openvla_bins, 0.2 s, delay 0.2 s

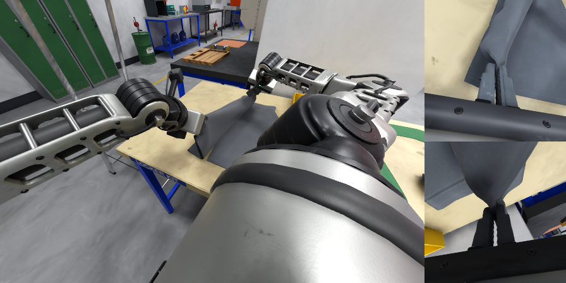R 219 -246 694, 9 8 99, -88 -47 12, 7. L -43 -49 422, 31 4 95, 90 31 -30, 4. Base. Head -57 46. Camera 423, 0 -70 -72

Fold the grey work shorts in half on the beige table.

123 126 130 128 127 127 17 123 126 129 128 128 128 3 124 128 127 128 128
